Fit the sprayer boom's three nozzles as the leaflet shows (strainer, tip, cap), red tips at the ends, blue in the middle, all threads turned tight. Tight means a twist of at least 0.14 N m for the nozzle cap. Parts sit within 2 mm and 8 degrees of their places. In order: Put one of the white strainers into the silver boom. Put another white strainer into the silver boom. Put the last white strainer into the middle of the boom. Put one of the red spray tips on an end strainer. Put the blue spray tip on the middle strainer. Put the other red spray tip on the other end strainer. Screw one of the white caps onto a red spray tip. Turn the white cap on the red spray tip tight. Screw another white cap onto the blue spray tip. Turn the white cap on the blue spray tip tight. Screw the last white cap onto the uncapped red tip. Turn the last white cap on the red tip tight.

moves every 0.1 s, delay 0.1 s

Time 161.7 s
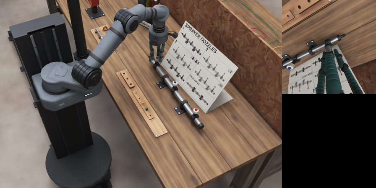C550 R527826590500600500431500572036e489732550

R500500500500449500500
R500500500500447500500
R500500500500447500500
R500500500500448500500
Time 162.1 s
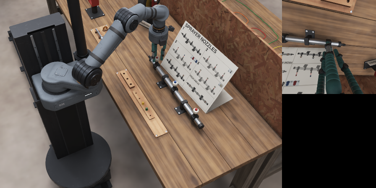C550 R527826590500600500402500520036e489732550

R500500500500448501500
R500500500500447501500
R500500500500447501500
R500500500501448500500
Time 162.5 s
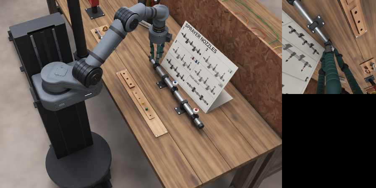C550 R527826590500600500417500444036e489731550

R500500500501448500500
R500500500500447501500
R500500500500447501500
R500501500500447500500
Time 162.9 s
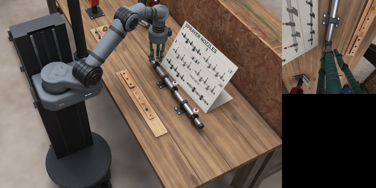C550 R527826590500600500483500402036e489730550

R500500500500448500500
R500499500500448501500
R500500500500447501500
R500501500500447500500
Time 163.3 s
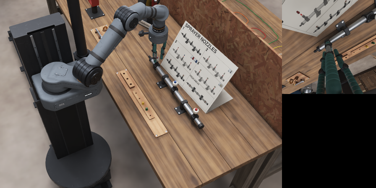C550 R527826590500600500566500425036e489730551

R500500500500448500500
R500499500500448501500
R500500500500447501500
R500501500500447500500
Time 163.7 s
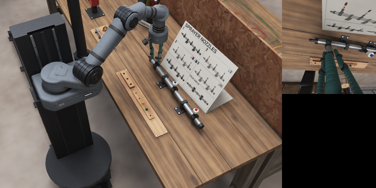C550 R527826590500600500600500495036e489729551

R500500500500448500500
R500499500500448501500
R500500500500447501500
R500501500500447500500
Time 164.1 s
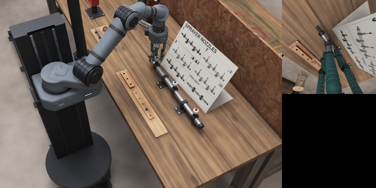C550 R527825590500600500573500568036e489729551

R500500500500447500500
R500500499500451500500
R500500500500470500500
R500500500500490500500
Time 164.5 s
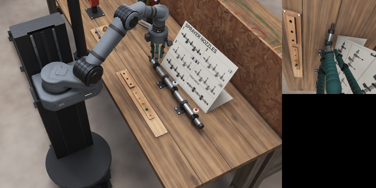C550 R527826590500600500512500599036e489729551

hold
R500500500500500500483
hold
hold
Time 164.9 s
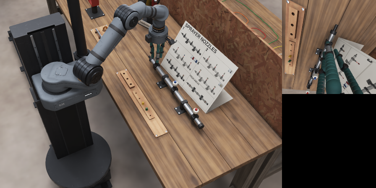C550 R527826590501600500495500600036e489729551

hold
hold
hold
R500500500500500501492
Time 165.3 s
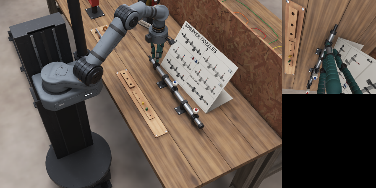C550 R527826590501600500495500600026e489729551

hold
R500500500500500500500
hold
hold
R500500500500522500500
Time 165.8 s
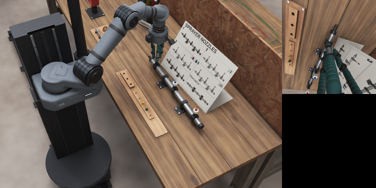C550 R527826590500600500495500600026e489729551

R500500500500544500500
R500500500500552500500
R500500500500553499500
R500500500499553499500e498503498
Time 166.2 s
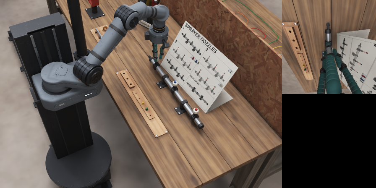C550 R527826590500600500545500589026e489729551

R500500500499552500500
R500500500500552500500
R500500500500553500500
R500500500500553500500
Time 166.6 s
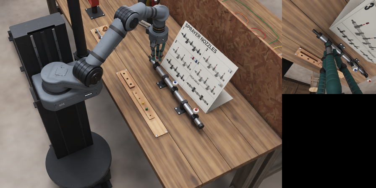C550 R527826590500600500595500530026e489730551

R500500500500553499500
R500500500499553499500
R500500500499553500500
R500500500500552500500
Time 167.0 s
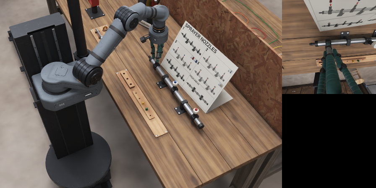C550 R527826590500600500588500452026e489730551

R500500500500552499500
R500500500500553499500
R500500500499553499500
R500500500499552500500
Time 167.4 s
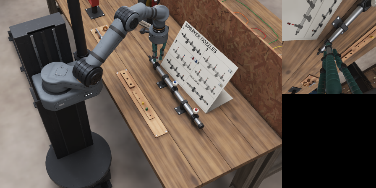C550 R527826590500600500527500404026e489730550

R500500500500552499500
R500500500500553499500
R500500500499553500500
R500500500499553500500
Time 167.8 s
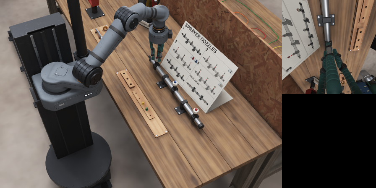C550 R527826590500600500450500413026e489730550

R500500500500552499500e499505497
R500500500500552499500
R500500500499553500500
R500500500499553500500
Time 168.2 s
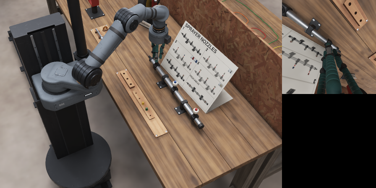C550 R527826590500600500403500475026e489732550

R500500500499553499500
R500500500499553499500
R500500500499549499510
R500500500500530500500
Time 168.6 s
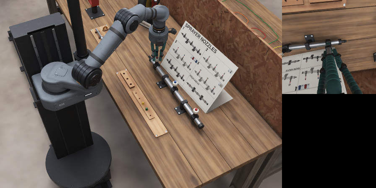C550 R527826590500600500415500552026e489732550

R500500500500510500500
hold
R500500500499496500500
R500500500500478500500
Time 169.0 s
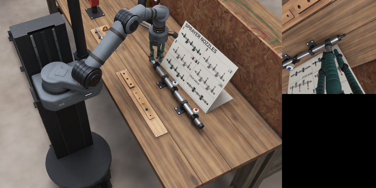C550 R527826590500600500432500573036e489733549

R500500500500458500500
R500500499500449500500
R500500500500447500500
R500500500500447501500
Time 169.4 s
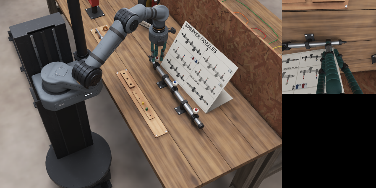C550 R527826590500600500404500529036e489732550

R500500500500447501500
R500500500501447500500
R500500500501448500500
R500500500500448501500
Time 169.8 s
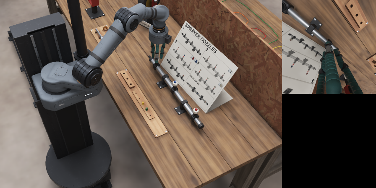C550 R527826590500600500408500460036e489731550

R500500501500447501500
R500500500500447500500
R499500499500448500500
R499500500500448501500
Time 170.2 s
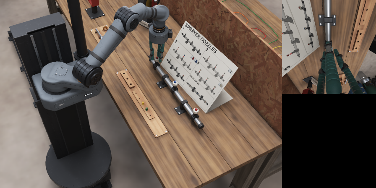C550 R527826590500600500465500407036e489731550

R501500501500447501500
R501500501501447500500
R500500499501447500500
R499500499500448501500
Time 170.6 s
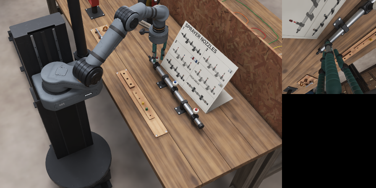C550 R527826590500600500542500409036e489730551

R500500500500448501500
R501500501500447500500
R500500500500447500500
R500500499500447500500
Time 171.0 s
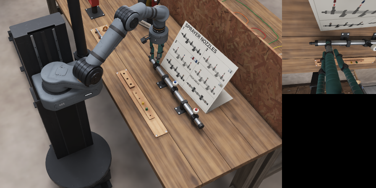C550 R527826590500600500597500477036e489730551

R500500500500447500500
R500500500500448500500
R500500500500448501500
R500500500500447501500
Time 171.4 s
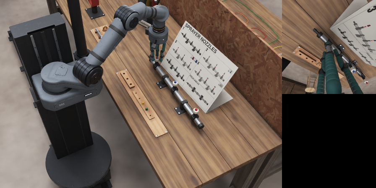C550 R527826590500600500585500553036e489729551

R500500501500447500500
R500500500500448500500
R500500500500451500500
R500500499500469500500
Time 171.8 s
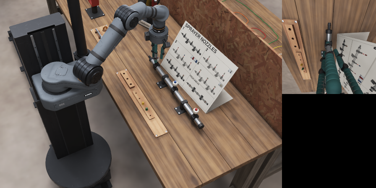C550 R527826590500600500521500598036e489729551

hold
hold
R500500500500500500483
hold
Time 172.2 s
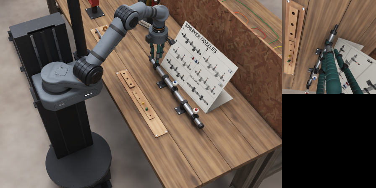C550 R527826590500600500493500600036e489729551

hold
hold
hold
hold
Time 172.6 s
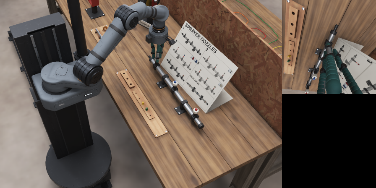C550 R527826590500600500493500600025e489729551

hold
hold
R500500500500523500500
R500500500500545500500
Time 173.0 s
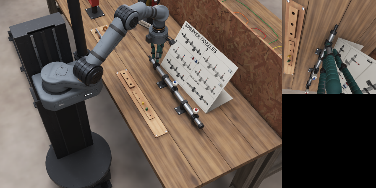C550 R527826590500600500493500600025e489729551

R500500500500552500500
R500500500500552500500
R500500500499553500500
R500500500499553500500
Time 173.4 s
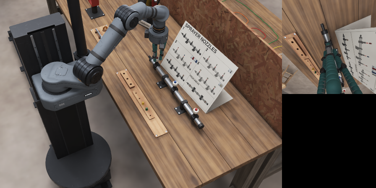C550 R527826590500600500561500579025e489729551

R500500500499553499500e499504499
R500500500499553499500
R500500500500553500500
R500500500500553500500
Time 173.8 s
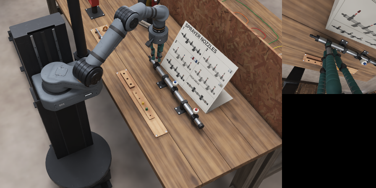C550 R527826590500600500600500501025e489730551

R500500500500552499500
R500500500500552499500
R500500500500553500500
R500500500500553500500
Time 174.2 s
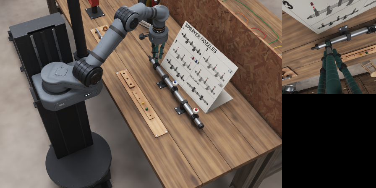C550 R527826590500600500571500429025e489730551

R500500500499553499500
R500500500499553499500
R500500500499553499500
R500500500500552500500
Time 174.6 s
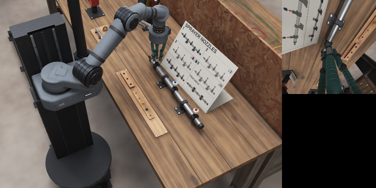C550 R527826590500600500498500400025e489730551

R500500500500552499500
R500500500499553499500
R500500500500553500500
R500500500500553500500
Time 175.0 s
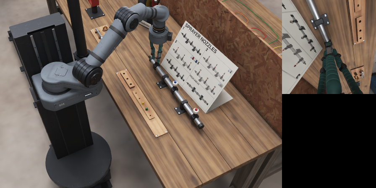C550 R527826590500600500434500425025e489731551

R500500500499553499500
R500500500499553499500e499504499
R500500500499552500500
R500500500500552500500
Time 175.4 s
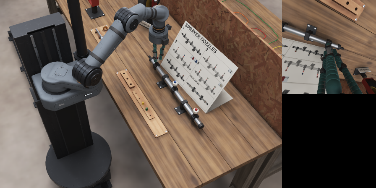C550 R527826590500600500400500495025e489732550

R500500500500553499500
R500500500499550500511
R500500500499531500500
hold
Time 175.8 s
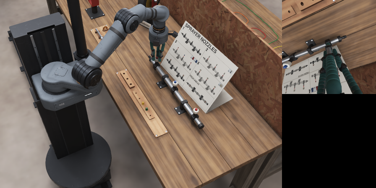C550 R527826590500600500429500571027e489732550

hold
R500500500500496500500
R500500500500478500500
R500500500501458500500
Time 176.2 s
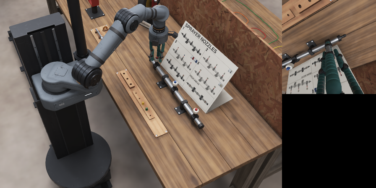C550 R527826590500600500430500572036e489733550

R500500500501449500500
R500500499500447500500
R500500500500447501500
R500500501500447501500
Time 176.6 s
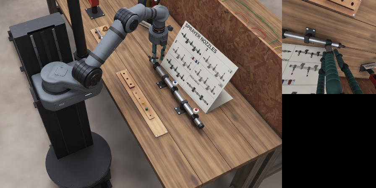C550 R527826590500600500400500510036e489732550

R500500500500448500500
R500500500500448500500
R500500500501447501500
R500500500501447501500
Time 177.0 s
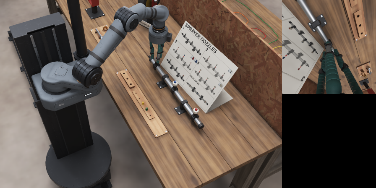C550 R527826590500600500430500428036e489731551

R500500500500447500500
R500500500500447500500
R500500500500448501500
R500500500500448501500
